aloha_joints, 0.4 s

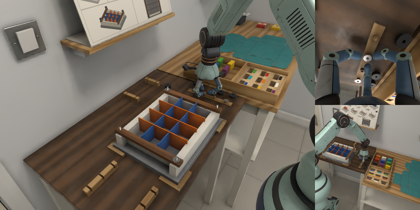R joints 37 38 99 7 37 60, 399 -316 13, 1 -1 -100, -21 -98 1, 28, tips 0 -22 132, 19 11 133, -19 11 132. Torso joints 279. Base. Camera 115 436 554, 46 -65 -61, -82 -57 -2
[0.642, 0.662, 1.726, 0.128, 0.639, 1.047, 0.20, 0.000, -0.022, 0.132, 0.019, 0.011, 0.133, -0.019, 0.011, 0.132, 0.279, 0.000, 0.000, 0.000]

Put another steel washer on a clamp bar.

[0.642, 0.661, 1.727, 0.128, 0.639, 1.047, 0.10, 0.000, -0.015, 0.132, 0.011, 0.006, 0.132, -0.013, 0.008, 0.132, 0.279, 0.000, 0.000, 0.000]
